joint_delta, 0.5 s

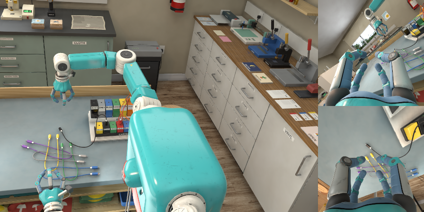R joints 23 100 -23 93 96 -88 -94, 370 -605 210, 2 -8 -100, -16 98 -9, 39, tips 0 -26 123, 26 0 123, 0 26 123, -25 0 123. L joints 59 21 -82 82 -135 -32 -73, 419 -148 183, 9 -96 26, -100 -9 0, 30, tips 0 22 123, 22 0 123, 0 -22 123, -22 0 123. Torso joints 511. Base. Camera 328 746 1123, -26 -78 -56, -96 24 12

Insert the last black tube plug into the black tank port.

R503445538454471454168501t500500500i501500500m500501500r499500500 L500499499498500499500500t500500500i499500500m500501500r501500500 B500500500
